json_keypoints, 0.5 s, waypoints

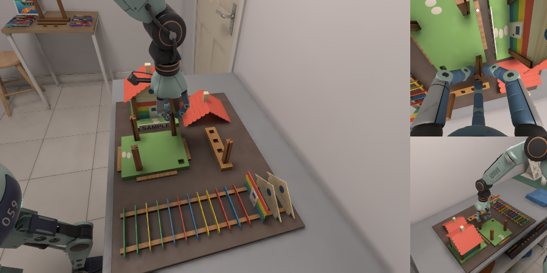R 474 159 926, 4 9 -99, 70 71 9, 16, tips 0 -16 146, 14 8 147, -14 8 146. Base. Camera 409 -334 1320, 25 67 -70, 96 -27 8
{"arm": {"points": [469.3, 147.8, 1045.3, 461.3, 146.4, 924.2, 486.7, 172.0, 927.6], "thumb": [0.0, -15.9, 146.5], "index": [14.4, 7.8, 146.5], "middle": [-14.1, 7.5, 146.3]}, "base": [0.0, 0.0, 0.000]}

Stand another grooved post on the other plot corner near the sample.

{"arm": {"points": [482.1, 160.7, 1043.2, 473.0, 157.5, 923.2, 488.0, 172.6, 923.5], "thumb": [0.0, -13.0, 145.1], "index": [11.6, 5.4, 144.9], "middle": [-10.9, 6.0, 145.4]}}
